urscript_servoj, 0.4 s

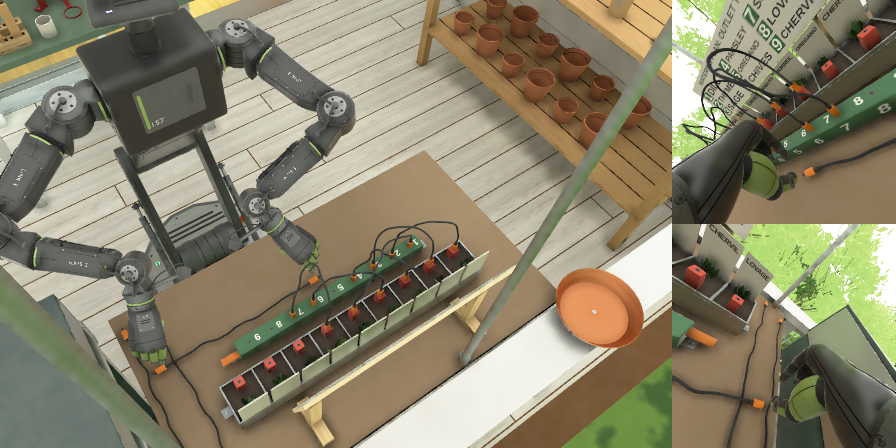R joints 73 56 -89 106 32 -72 75, 543 -301 906, 7 -15 -99, 96 -24 11, 12, tips 15 28 125, 15 66 126, 6 44 74, -10 40 66, -21 39 59. L joints 83 22 -106 101 34 -92 99, 528 104 894, 11 24 -96, -96 -24 -17, 12, tips 15 -28 124, 15 -66 126, 6 -43 74, -10 -40 66, -22 -39 60. Torso joints 444. Base. Camera 1132 -247 2206, -43 31 -85, 56 83 3
servoj([1.2681, 0.9764, -1.5491, 1.8509, 0.5641, -1.2525, 1.3012]) # right
rq_move(222) # right
set_thumb([0.015, 0.028, 0.125]) # right
set_index([0.015, 0.066, 0.126]) # right
set_middle([0.006, 0.044, 0.074]) # right
set_ring([-0.010, 0.040, 0.066]) # right
set_little([-0.021, 0.039, 0.059]) # right
servoj([1.4446, 0.3805, -1.8559, 1.7561, 0.5979, -1.5974, 1.7279]) # left
rq_move(223) # left
set_thumb([0.015, -0.028, 0.124]) # left
set_index([0.015, -0.066, 0.126]) # left
set_middle([0.006, -0.043, 0.074]) # left
set_ring([-0.010, -0.040, 0.066]) # left
set_little([-0.022, -0.039, 0.060]) # left
set_torso([0.444])
set_base([0.000, 0.000, 0.0000])

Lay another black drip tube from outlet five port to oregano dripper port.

servoj([1.2911, 0.8620, -1.6344, 1.8048, 0.4651, -1.4354, 1.1644]) # right
rq_move(224) # right
set_index([0.015, 0.066, 0.125]) # right
set_ring([-0.010, 0.041, 0.066]) # right
servoj([1.4663, 0.2730, -1.9354, 1.6477, 0.6242, -1.6476, 1.5130]) # left
set_thumb([0.016, -0.027, 0.124]) # left
set_index([0.015, -0.066, 0.125]) # left
set_little([-0.021, -0.039, 0.060]) # left
